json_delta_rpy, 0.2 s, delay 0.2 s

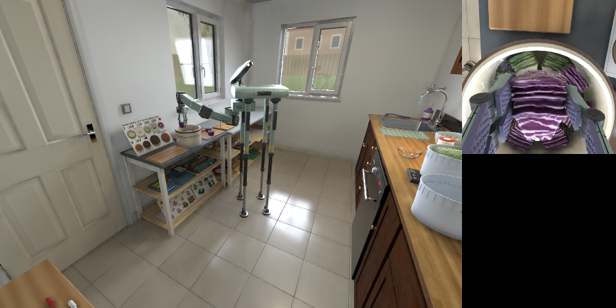R 688 -4 1002, 4 7 -100, 86 -52 0, 52. Base. Camera 383 1782 1467, -7 -91 -41, -100 8 -1

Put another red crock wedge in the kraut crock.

{"arm": {"position": {"x": 2.7, "y": 2.2, "z": -19.2}, "grip": 0.33}}
